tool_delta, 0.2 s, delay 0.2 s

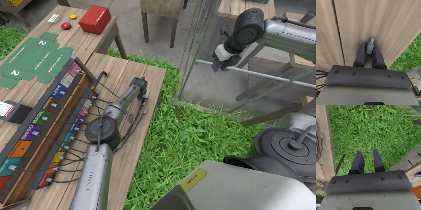R 271 406 342, 0 100 0, 97 0 26, 25. L -104 723 334, 0 100 0, 96 0 -26, 21. Base. Head -35 69. Camera 740, 0 93 36, 100 0 0

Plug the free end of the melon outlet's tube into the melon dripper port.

R499500500 L498500505500500500479 B500500500
